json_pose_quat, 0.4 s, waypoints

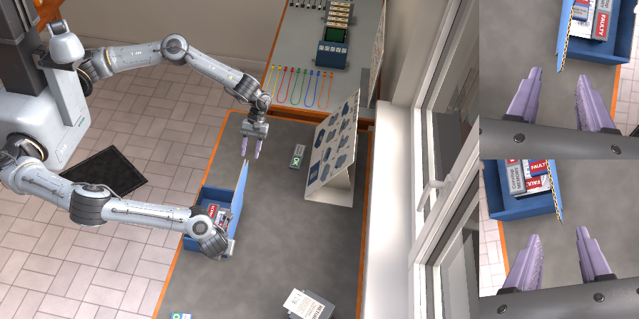R 662 -216 975, -4 50 -87, 100 0 -4, 40. L 665 197 973, -5 -50 -86, -100 2 5, 40. Base. Camera 906 -1010 2310, -15 65 -74, 97 23 0
{"right": {"position": [0.662, -0.216, 0.975], "rotation": [0.198, -0.687, -0.679, -0.168], "gripper": 0.040}, "left": {"position": [0.665, 0.197, 0.973], "rotation": [0.200, 0.681, -0.684, 0.166], "gripper": 0.040}, "base": [0.000, 0.000, 0.000]}

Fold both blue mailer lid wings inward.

{"right": {"position": [0.659, -0.181, 0.922], "rotation": [0.197, -0.690, -0.676, -0.169], "gripper": 0.025}, "left": {"position": [0.661, 0.174, 0.921], "rotation": [0.199, 0.682, -0.684, 0.167], "gripper": 0.025}}
